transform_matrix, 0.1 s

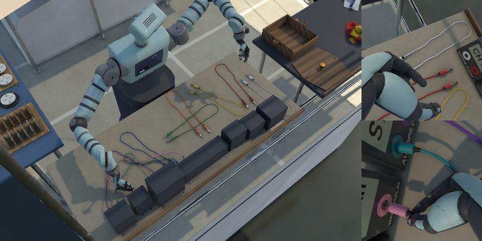R 614 -466 41, 71 55 -45, 0 -63 -77, 0, tips 12 31 105, 14 46 106, 6 37 60. L 438 417 221, 56 -66 -50, -18 -68 71, 18, tips 13 -18 104, 13 -61 105, 5 -36 62. Base. Camera 1289 -608 1628, -45 31 -84, 61 79 -3
right matrix: 0.705 0.001 0.710 0.614 -0.549 -0.633 0.546 -0.466 0.450 -0.774 -0.446 0.041; gripper: 0.000; thumb: 0.012 0.031 0.105; index: 0.014 0.046 0.106; middle: 0.006 0.037 0.060
left matrix: 0.810 -0.177 0.559 0.438 0.308 -0.683 -0.662 0.417 0.499 0.708 -0.499 0.221; gripper: 0.018; thumb: 0.013 -0.018 0.104; index: 0.013 -0.061 0.105; middle: 0.005 -0.036 0.062
base: 0.000 0.000 0.000

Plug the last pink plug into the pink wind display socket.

right matrix: 0.704 0.001 0.710 0.620 -0.549 -0.633 0.546 -0.465 0.450 -0.774 -0.445 0.042; thumb: 0.014 0.038 0.103; index: 0.015 0.038 0.103; middle: 0.005 0.037 0.057
left matrix: 0.810 -0.177 0.559 0.438 0.308 -0.684 -0.662 0.417 0.499 0.708 -0.499 0.221; middle: 0.005 -0.036 0.063
